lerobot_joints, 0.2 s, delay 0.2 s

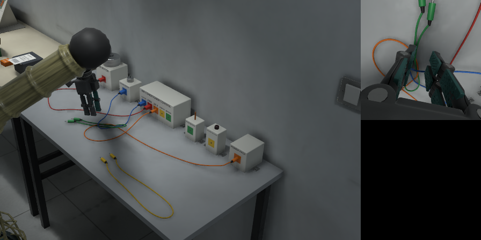R joints 129 29 53 120 -72 -68 -46, 614 -69 69, 7 -12 -99, 84 54 0, 28. Torso joints 480. Base. Camera -80 -1534 1005, 53 67 -53, 79 -61 2
{"j1.pos": 129.3, "j2.pos": 28.9, "j3.pos": 53.5, "j4.pos": 120.3, "j5.pos": -71.7, "j6.pos": -68.0, "j7.pos": -45.8, "grip.pos": 25, "t1.pos": 479.6, "forward.pos": 0.0, "left.pos": 0.0, "turn_left.pos": 0.0}

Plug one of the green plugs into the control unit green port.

{"j1.pos": 129.6, "j2.pos": 28.9, "j3.pos": 53.6, "j4.pos": 120.1, "j5.pos": -71.2, "j6.pos": -68.3, "j7.pos": -46.2, "grip.pos": 28, "t1.pos": 479.5, "forward.pos": 0.0, "left.pos": 0.0, "turn_left.pos": 0.0}
